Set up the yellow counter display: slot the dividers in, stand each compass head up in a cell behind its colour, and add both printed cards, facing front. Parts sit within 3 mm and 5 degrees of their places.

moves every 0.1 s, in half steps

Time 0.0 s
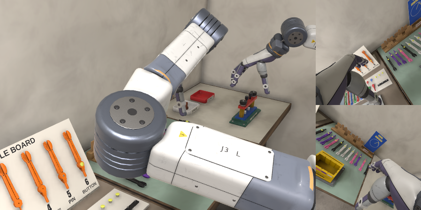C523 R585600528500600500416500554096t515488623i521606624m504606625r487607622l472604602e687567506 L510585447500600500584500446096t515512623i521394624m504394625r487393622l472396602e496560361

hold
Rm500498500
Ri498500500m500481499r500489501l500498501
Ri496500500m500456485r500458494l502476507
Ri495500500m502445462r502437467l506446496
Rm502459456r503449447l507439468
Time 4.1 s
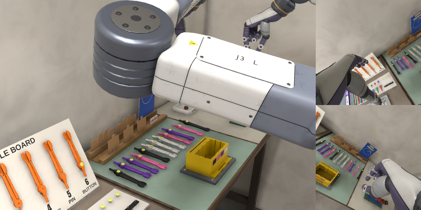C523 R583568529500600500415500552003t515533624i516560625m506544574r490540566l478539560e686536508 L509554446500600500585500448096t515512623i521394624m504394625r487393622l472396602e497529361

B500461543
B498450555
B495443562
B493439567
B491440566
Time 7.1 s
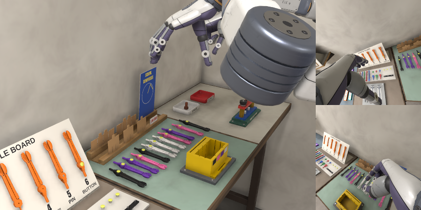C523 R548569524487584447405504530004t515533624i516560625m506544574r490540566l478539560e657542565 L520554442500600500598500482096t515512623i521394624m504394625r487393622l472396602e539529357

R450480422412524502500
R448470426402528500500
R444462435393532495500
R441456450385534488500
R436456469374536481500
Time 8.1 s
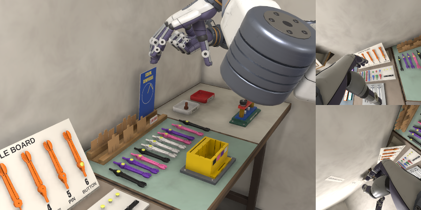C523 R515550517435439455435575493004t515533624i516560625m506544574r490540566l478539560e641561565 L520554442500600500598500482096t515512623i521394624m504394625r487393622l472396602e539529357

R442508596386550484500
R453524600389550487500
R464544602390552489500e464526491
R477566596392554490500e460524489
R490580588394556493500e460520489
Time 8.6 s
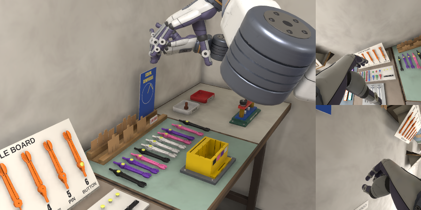C523 R505557542428442538431560460004t515533624i516560625m506544574r490540566l478539560e632568563 L520554442500600500598500482096t515512623i521394624m504394625r487393622l472396602e539529357

R502596576400556494500e459520487
R509604562398558498500e457522486
R508604538393554502500e451526481
R497594513392546510500e451530478
R488582492392540516500e455530477
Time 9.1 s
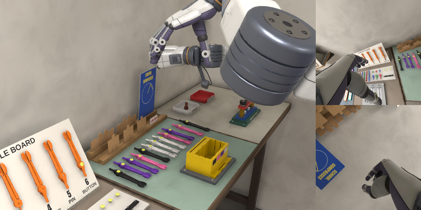C523 R507586557462512592410515460004t515533624i516560625m506544574r490540566l478539560e621574559 L520554442500600500598500482096t515512623i521394624m504394625r487393622l472396602e539529357

R485572479397538519500e457528476
R485566469403538517500e460524476
R487562462409538515500e464526475
R487556456416540514500e464522475
R491550454422540512500e468520477
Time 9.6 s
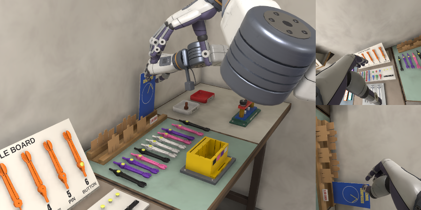C523 R504604547483573566402481495004t515533624i516560625m506544574r490540566l478539560e612580553 L520554442500600500598500482096t515512623i521394624m504394625r487393622l472396602e539529357

R491542451428538510500e471518477
R492536452434536507500e474518477
R492532452441534504500e475516479
R495528455448532503500e478512482
R496522460456528503500e482510484
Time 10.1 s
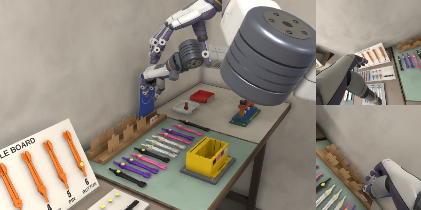C523 R503614534491596525407483534004t515533624i516560625m506544574r490540566l478539560e605584548 L520554442500600500598500482096t515512623i521394624m504394625r487393622l472396602e539529357

R498516466462524500500e485510484
R497512471470520498500e487508487
R497510477476516499500e488506489
R499508483483512498500e492504494
R500504490489508499500
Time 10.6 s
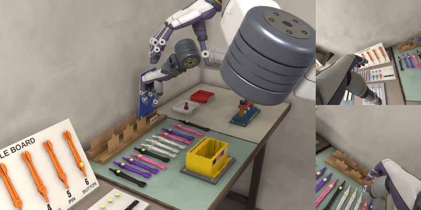C523 R502616527494600505413492549004t515533624i516560625m506544574r490540566l478539560e602586546 L520554442500600500598500482096t515512623i521394624m504394625r487393622l472396602e539529357

hold
R499500498
hold
hold
R479512499
R456524500
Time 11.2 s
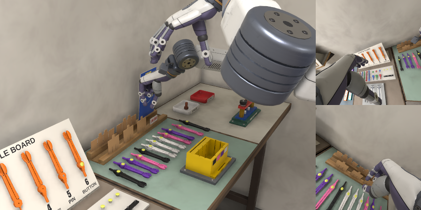C523 R500618527494600503414493550004t515533624i516560625m506544574r490540566l478539560e601586545 L520554442500600500598500482096t515512623i521394624m504394625r487393622l472396602e539529357

R429536498
R416544499
R408550498
R403552499
R406550499 L500500500
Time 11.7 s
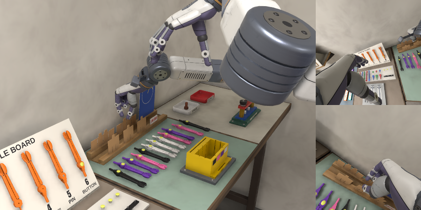C523 R479629527495600503414494550004t515533624i516560625m506544574r490540566l478539560e587587531 L520554442500600500598500482096t515512623i521394624m504394625r487393622l472396602e539529357

R411546498
R425538499
R440530500
R467518501
R487506500
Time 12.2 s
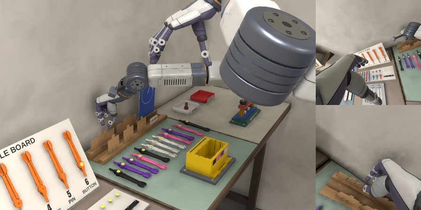C523 R465636526495600503414494550004t515533624i516560625m506544574r490540566l478539560e572582514 L520554442500600500598500482096t515512623i521394624m504394625r487393622l472396602e539529357

R498500501
hold
hold
R499514498
R499524498
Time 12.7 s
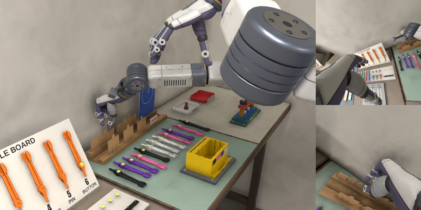C523 R465638526494600504414493550004t515533624i516560625m506544574r490540566l478539560e571582514 L520554442500600500598500482096t515512623i521394624m504394625r487393622l472396602e539529357

R500530497
R500526500
R500520500
R499512498
hold
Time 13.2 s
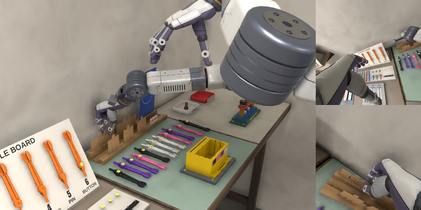C523 R464643526494600504414493551004t515533624i516560625m506544574r490540566l478539560e571583511 L520554442500600500598500482096t515512623i521394624m504394625r487393622l472396602e539529357

hold
hold
Rt500505500i501496500
hold
Rt500505500i501496500
Rt500505500i500496500
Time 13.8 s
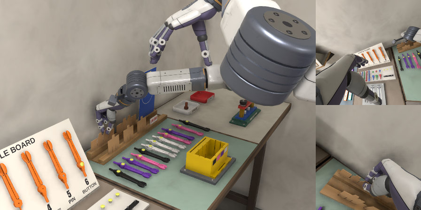C523 R464643526494600504414493550000t515538624i517556625m506543574r490540566l478539560e571582511 L520554442500600500598500482096t515512623i521394624m504394625r487393622l472396602e539529357

Rt500505500i500496500
Rt500505500i500496500
Rt500503499i500498499
Rt500506497i501494497m500500498r500500498l501500498
Rt500507497i501493497m500500497r500500497
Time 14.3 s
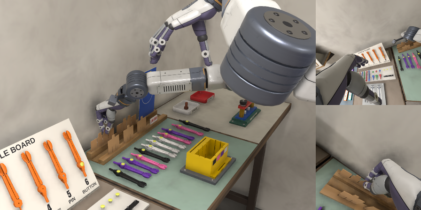C523 R464643526494600504414493551000t515541624i516554625m506544573r490540565l479539559e571582511 L520554442500600500598500482096t515512623i521394624m504394625r487393622l472396602e539529357

Rt500508498i501492498m500500497l501500497
Ri501493498m500500497r500500497
R500492500t501507498m500500497r500500497l501500497
R500482500m500500497r500500497
R501464502
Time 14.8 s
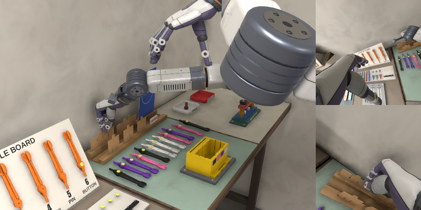C523 R464641526494600504414493550000t515541625i516554625m506544568r490540561l479539555e571582511 L520554442500600500598500482096t515512623i521394624m504394625r487393622l472396602e539529357

R501448502m500500497r500501497l500501498
R500428500e504480530
R503416497e507476533
R521420491m500501498r500501499l500501499e518488545
R543432483500502500500
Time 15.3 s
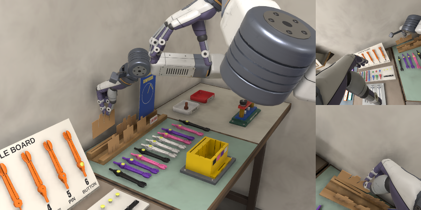C523 R467623525494600504414493551000t515541625i516554625m506544565r490541558l479541553e573579519 L520554442500600500598500482096t515512623i521394624m504394625r487393622l472396602e539529357

R569450477
R588460475497504500500
R605476474499506498500
R615484473499506498500e572528563
R621494474499506498500e575524560
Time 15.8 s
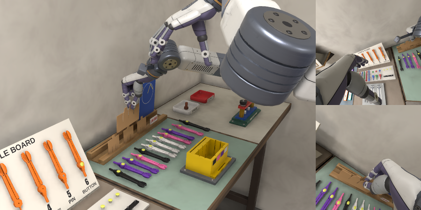C523 R490615518493600504416492554000t515541625i516554625m506545565r490541558l479541552e588586534 L520554442500600500598500482096t515512623i521394624m504394625r487393622l472396602e539529357

R622502475499506498500
R623508477499506498500
R622512478499506498500
R620516480499506498500
R620520480499506498500e573508536
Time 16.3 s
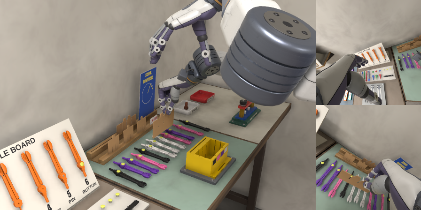C523 R519617513493600504419492558000t515541625i516554625m506545565r490541558l479541552e606591545 L520554442500600500598500482096t515512623i521394624m504394625r487393622l472396602e539529357

R622522478499506498500e575502535
R620524480499506498500
R611524482
R601522485499504498500
R582518487499504498500
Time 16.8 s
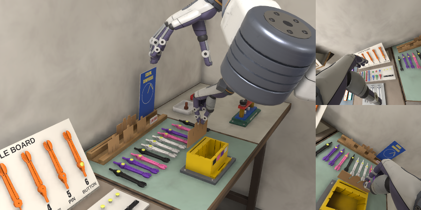C523 R546622508493600503421492561000t515541625i516554625m506545565r490541558l479541552e624591552 L520554442500600500598500482096t515512623i521394624m504394625r487393622l472396602e539529357

R565514488
R536508494499502498500
R514504499
hold
hold
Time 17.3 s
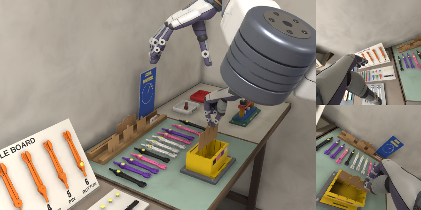C523 R553624507494600503422493562000t515541625i516554625m506545565r490541558l479541552e629591553 L520554442500600500598500482096t515512623i521394624m504394625r487393622l472396602e539529357

hold
R502508496495494504500
R502516493494488508500
R505518496492490506500
R503516500494494505500
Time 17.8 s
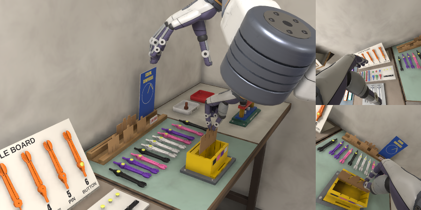C523 R553627506490599499419493558000t515541625i516554625m506545565r490541558l479541552e633589555 L520554442500600500598500482096t515512623i521394624m504394625r487393622l472396602e539529357

R503510503
R501508504497500503500
hold
hold
hold
